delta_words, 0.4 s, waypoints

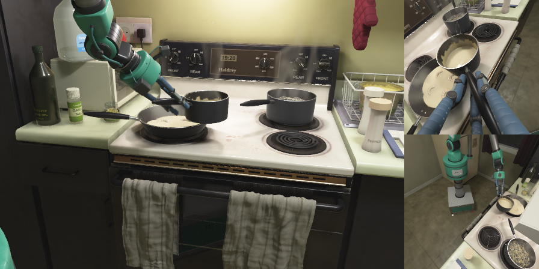R -65 325 1030, 60 70 40, 75 -31 -58, 30. Camera 476, 0 38 93, 100 -1 0

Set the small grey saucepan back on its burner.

R right 105 up 3 near 41 tipaway 1 cw 8 close 9
